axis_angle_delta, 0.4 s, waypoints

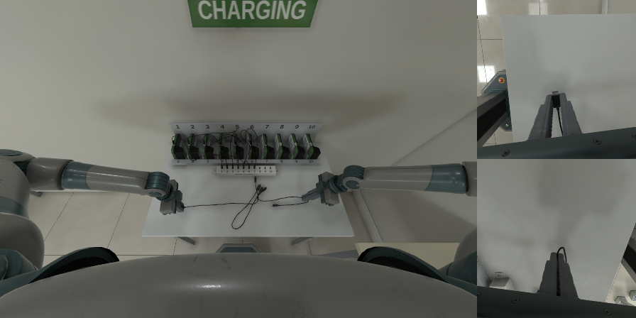R 402 -325 52, 6 34 -94, -98 18 1, 2. L 359 274 46, 0 -1 -100, 99 13 0, 15. Base. Head 0 56. Camera 126 -1 804, 56 0 -83, 0 -100 0

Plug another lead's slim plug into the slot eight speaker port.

right position: 0.1 -1.2 0.0; gripper: 0.0
left position: 0.0 0.7 0.0; gripper: 0.8
base: 0.0 0.0 0.0
